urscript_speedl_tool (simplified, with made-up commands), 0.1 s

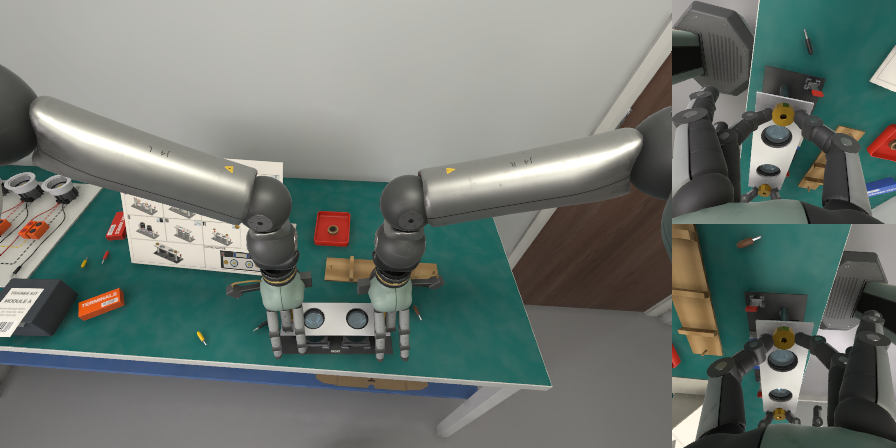R 95 613 302, 0 100 0, 12 0 -99, 23, tips 0 -21 145, 23 89 140, 0 19 146, -23 83 143. L -97 614 304, 0 100 -1, -13 1 99, 22, tips 0 20 145, 23 -78 145, 0 -20 146, -23 -77 145. Base. Head 0 48. Camera 1530, 0 75 67, 100 0 0

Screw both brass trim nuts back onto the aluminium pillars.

right: speedl(in_tool([0.000, 0.000, 0.000, 0.01, -0.01, 1.93]), a=5)
right: rq_move(239)
right: set_thumb([0.000, 0.000, 0.000])
right: set_index([0.000, 0.000, 0.000])
right: set_middle([0.000, 0.000, 0.000])
right: set_ring([0.000, 0.000, 0.000])
left: speedl(in_tool([0.003, 0.000, -0.004, -0.03, 0.03, 1.97]), a=5)
left: rq_move(240)
left: set_thumb([0.000, 0.000, 0.000])
left: set_index([0.000, 0.000, 0.000])
left: set_middle([0.000, 0.000, 0.000])
left: set_ring([0.000, 0.000, 0.000])
set_base([0.000, 0.000, 0.00])
set_head([0.00, 0.00])
